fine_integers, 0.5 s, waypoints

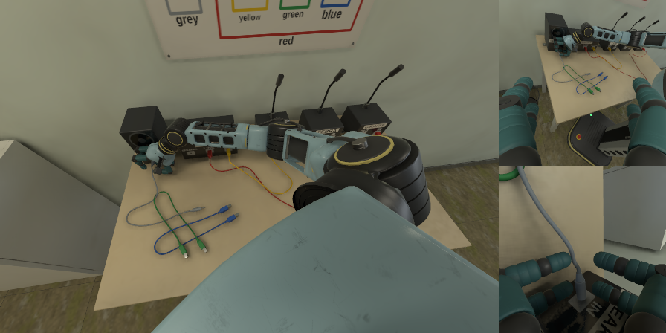R 614 -53 31, 43 56 -71, 49 51 70, 21, tips 18 -19 110, 19 18 109, -19 18 109, -19 -19 109. L 326 296 361, 31 -81 -49, -81 -49 31, 112, tips 19 66 131, 19 -66 131, -19 -66 131, -19 66 131. Base. Head -45 56. Camera 103 -49 579, 39 -40 -83, -71 -71 0
61426,-5312,3051,9727,25355,10725,2090,1850,-1875,10985,1857,1835,10947,-1857,1763,10911,-1857,-1870,10910,32580,29643,36102,20339,-9188,9209,11170,1858,6612,13103,1857,-6615,13100,-1857,-6615,13100,-1857,6615,13100,0,0,0,-7864,9781

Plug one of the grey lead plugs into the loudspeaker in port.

60761,-5247,2719,9690,25466,10807,985,1850,-1331,10907,1857,1290,10950,-1857,1244,10908,-1857,-1306,10902,32565,29624,36113,20344,-9202,9222,11170,1858,6612,13103,1857,-6616,13100,-1857,-6616,13100,-1857,6616,13100,4,-6,-1,-7859,9780
